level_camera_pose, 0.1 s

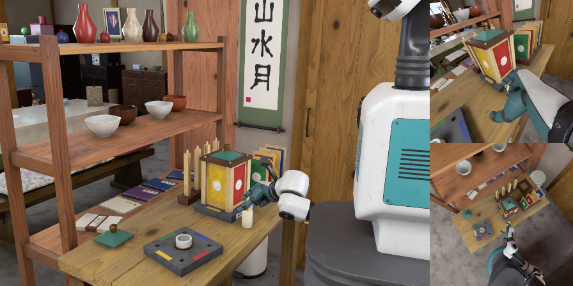R 96 525 1136, -73 67 15, 20 0 98, 48, tips 15 3 124, 15 90 125, 6 43 74, -10 40 66, -21 39 59. Base. Camera 640, 0 27 96, 100 -1 0
R524631534427567515520500598048t500500500i500500500m500500500r500500500l500500500 B500500500

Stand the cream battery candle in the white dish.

R531634539429565527537500593048r500500499
